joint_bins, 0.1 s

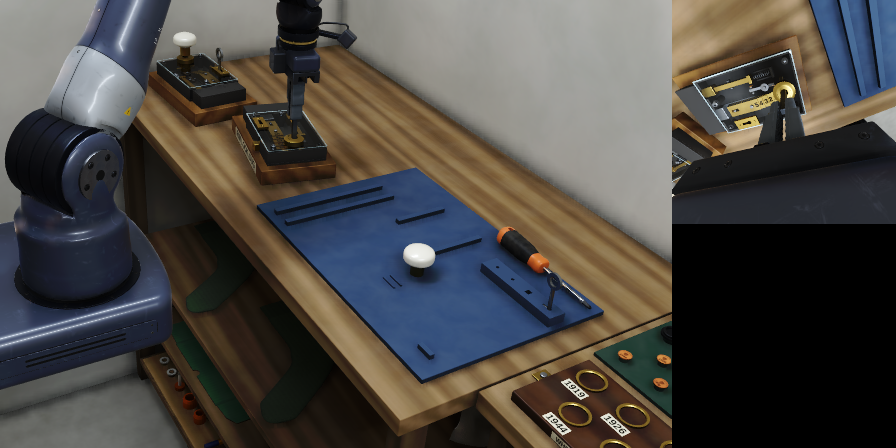R joints -28 42 74 0 64 38, 512 238 122, 0 0 -100, -19 -98 0, 7. Torso joints 526. Base. Camera -147 -972 755, 45 72 -53, 87 -50 7

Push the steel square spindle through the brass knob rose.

128 129 128 128 127 128 0 128 128 128 128
